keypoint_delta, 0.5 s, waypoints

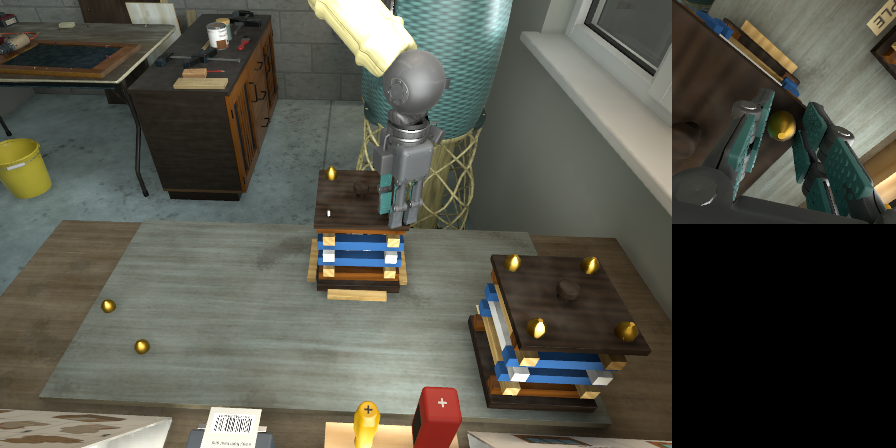R 111 470 565, 0 100 0, 36 0 -93, 30. Base. Camera 1514, 0 67 74, 100 0 0

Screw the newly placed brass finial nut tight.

R500501499509499472491499530 B500500500
